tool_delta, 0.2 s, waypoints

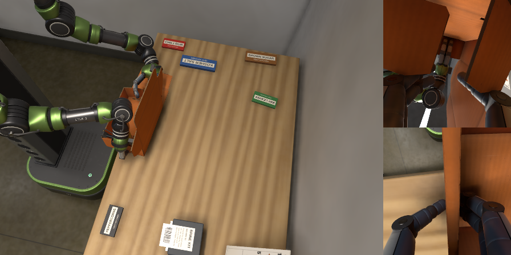R -233 1174 446, 1 100 4, 22 -4 97, 3, tips 0 -8 142, 12 13 145, -12 11 146. L -173 1115 667, -25 15 -96, 96 15 -23, 34, tips 0 25 145, 12 -26 147, -12 -26 146. Base. Camera 1200, 2 91 42, 100 -2 0

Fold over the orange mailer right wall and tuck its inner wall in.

R499499506500500500497t500522488i500481491m500477489 L495494501501498496502t500502500i500500500m500500500 B500500500
